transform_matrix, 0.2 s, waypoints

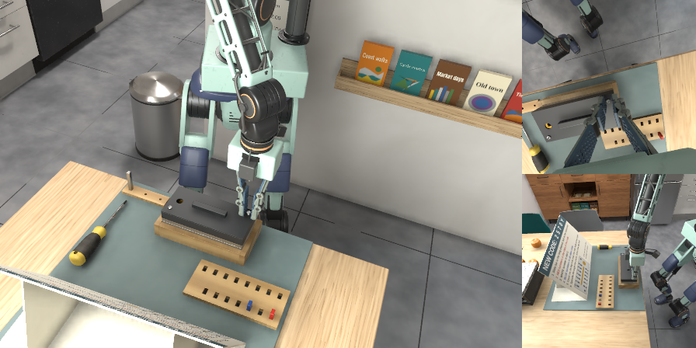R 446 30 103, 0 0 -100, 33 94 0, 15. Base. Camera 1155 -16 864, -73 6 -68, 0 100 9
matrix: -0.944 0.331 -0.001 0.446 0.331 0.944 -0.001 0.030 0.000 -0.001 -1.000 0.103; gripper: 0.015
base: 0.000 0.000 0.000

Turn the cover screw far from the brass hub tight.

matrix: -0.942 0.337 -0.001 0.445 0.337 0.942 -0.001 0.030 0.000 -0.001 -1.000 0.103; gripper: 0.001
